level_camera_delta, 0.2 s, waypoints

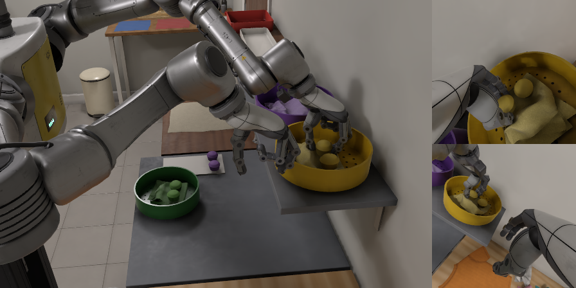R 74 460 648, 0 100 0, 100 0 8, 57, tips 13 14 134, 26 87 136, 7 88 135, -11 43 71. L 243 543 834, 0 100 0, -98 0 17, 32, tips 14 -25 134, 26 -73 135, 7 -73 135, -11 -44 66. Base. Camera 919, -1 54 84, 100 3 0

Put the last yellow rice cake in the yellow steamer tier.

R500500500500500500499t500500500i500500500m500500500r500500500 L500500500500500500502t500501500i500495500m500495500r500501505 B500500500
